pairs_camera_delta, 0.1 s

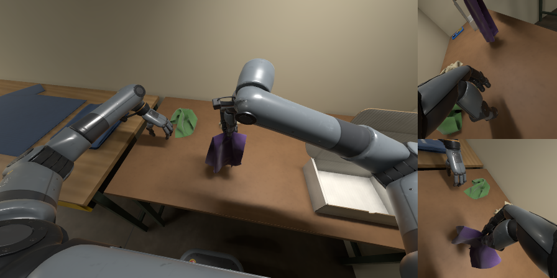R 66 -25 523, 3 81 59, -25 -56 79, 0, tips 16 38 124, 24 52 125, 6 53 124, -13 48 121. L -238 -19 741, -9 66 75, -99 -11 -2, 50, tips 17 -14 123, 27 -80 125, 6 -80 124, -16 -80 121. Base. Head 9 49. Camera 624, 0 -66 -75

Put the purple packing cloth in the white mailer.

R: position x=+5 y=+0 z=+0 rotation rx=-2.0 ry=+5.9 rz=+6.8 thumb thumb_x=+3 thumb_y=+18 thumb_z=-6 index index_x=-1 index_y=-10 index_z=-4 middle middle_x=+0 middle_y=-4 middle_z=-2 ring ring_x=+0 ring_y=+1 ring_z=+0 | L: position x=+0 y=+0 z=+0 grip=-1 thumb thumb_x=+0 thumb_y=+0 thumb_z=+0 index index_x=+0 index_y=+1 index_z=+0 middle middle_x=+0 middle_y=-1 middle_z=+0 ring ring_x=+0 ring_y=+0 ring_z=+0 | base forward=+0 left=+0 turn_left=+0.0
